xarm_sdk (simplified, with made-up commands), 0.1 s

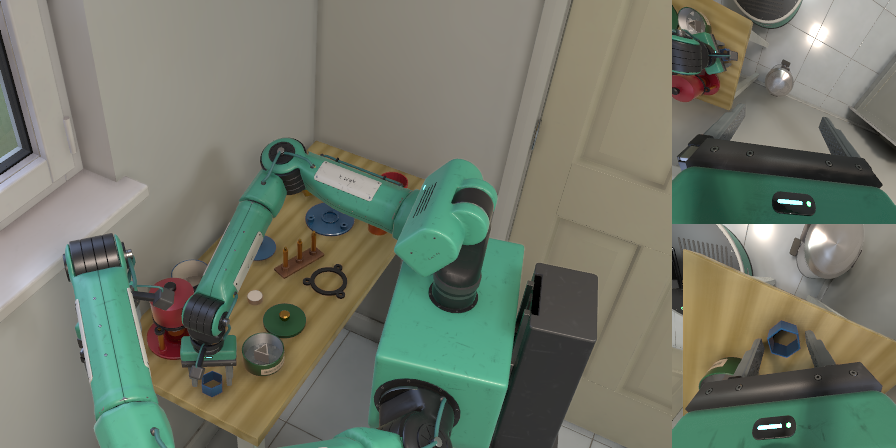R 515 -28 830, 0 0 -100, 94 33 0, 62. L 552 220 1201, 0 0 -100, 0 100 0, 110. Base. Camera 59 893 2193, 16 -73 -67, -97 -26 4
right.set_servo_cartesian([514.9, -28.3, 829.9, -179.9, 0.2, 109.1])
right.set_gripper_position(477)
left.set_servo_cartesian([551.6, 220.0, 1200.6, -180.0, -0.1, -180.0])
left.set_gripper_position(850)
base.move(0.0, 0.0, 0.0)

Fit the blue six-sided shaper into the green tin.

right.set_servo_cartesian([514.9, -28.0, 823.0, -180.0, 0.2, 109.2])
left.set_servo_cartesian([551.4, 219.9, 1200.7, -180.0, -0.1, -180.0])
